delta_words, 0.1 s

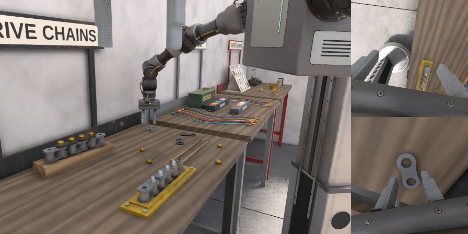R -131 397 1415, 0 100 0, -98 0 -22, 44. L -52 -8 377, 0 100 0, -83 0 56, 110. Base. Camera 440, 1 25 97, 100 -3 0

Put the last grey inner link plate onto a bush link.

R right 1 down 3 tipaway 0 L right 0 B500500500
